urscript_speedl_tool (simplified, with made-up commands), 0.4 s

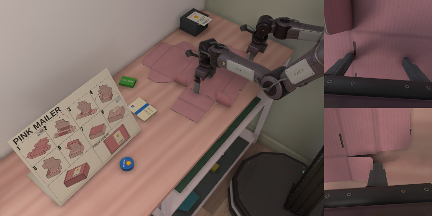R 429 1038 1166, -7 100 6, 56 -1 83, 0. L 192 1061 1030, -1 100 0, 57 0 83, 109. Base. Camera 1076, 0 77 64, 100 0 0

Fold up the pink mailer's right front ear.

right: speedl(in_tool([-0.005, 0.007, 0.051, 0.00, 0.00, 0.00]), a=5)
right: rq_move(252)
left: speedl(in_tool([0.000, -0.001, 0.000, 0.00, 0.00, 0.00]), a=5)
left: rq_move(0)
set_base([0.000, 0.000, 0.000])
